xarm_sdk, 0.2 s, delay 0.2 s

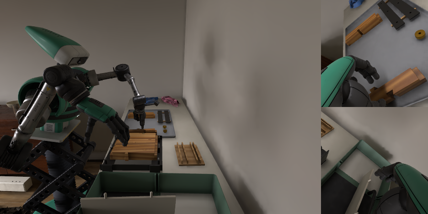R 400 -524 297, 0 0 -100, 100 -2 0, 96, tips 15 -12 123, 21 106 124, 4 106 125, -13 107 122, -28 104 102. L 474 104 77, 1 -1 -100, 8 -100 1, 39, tips 15 -19 124, 23 -74 125, 6 -73 125, -10 -41 66, -22 -39 59. Base. Camera 541 -1058 566, 4 95 -30, 100 -4 0
right.set_servo_cartesian([400.3, -523.6, 297.1, -179.7, 0.0, 89.1])
right.set_gripper_position(850)
right.move_thumb(15.0, -12.1, 123.0)
right.move_index(21.1, 105.7, 124.2)
right.move_middle(4.0, 106.3, 125.3)
right.move_ring(-12.5, 106.7, 121.6)
right.move_little(-28.1, 104.4, 102.2)
left.set_servo_cartesian([474.1, 103.6, 76.9, 179.6, -0.3, 4.8])
left.set_gripper_position(348)
left.move_thumb(14.8, -19.4, 124.2)
left.move_index(23.5, -74.0, 125.4)
left.move_middle(6.0, -73.3, 125.4)
left.move_ring(-10.2, -40.6, 65.6)
left.move_little(-21.8, -39.0, 59.3)
base.move(0.0, 0.0, 0.0)

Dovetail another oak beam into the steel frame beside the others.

right.set_servo_cartesian([400.4, -523.5, 297.0, -179.7, 0.0, 89.1])
right.move_thumb(14.9, -12.0, 123.1)
right.move_index(21.1, 105.6, 124.3)
right.move_ring(-12.6, 106.7, 121.6)
left.set_servo_cartesian([473.0, 103.6, 53.2, 179.6, -0.3, 4.6])
left.set_gripper_position(347)
left.move_thumb(14.8, -19.1, 124.2)
left.move_index(23.5, -74.1, 125.4)
left.move_middle(6.0, -73.4, 125.4)
left.move_ring(-10.3, -40.9, 65.2)
left.move_little(-20.8, -39.0, 58.6)
base.move(-0.1, 0.0, 0.0)
